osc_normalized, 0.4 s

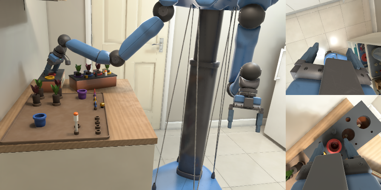R 258 -855 105, 5 -50 -87, -100 -10 0, 68. L 410 273 77, 37 7 -93, 17 -99 -1, 94. Base. Camera 1378 248 495, -87 -37 -33, -41 91 5

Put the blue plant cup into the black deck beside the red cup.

[0.251, 0.193, 0.218, 0.026, 0.011, 0.039, -0.44, 0.000, 0.000, 0.000, 0.000, 0.000, 0.000, -1.00, 0.000, 0.000, 0.000]
